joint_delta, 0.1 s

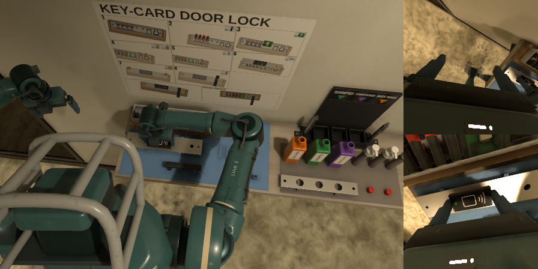R joints 89 16 -103 100 -98 76 -94, 419 -3 27, 9 1 -100, 0 -100 -1, 90. L joints 109 68 -102 112 -86 90 -122, 427 324 161, 9 2 -100, 25 -97 0, 110. Torso joints 368. Base. Camera -27 -214 1034, 44 5 -90, 12 -99 0

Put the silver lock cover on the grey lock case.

R523504520496528521485494 B500500500
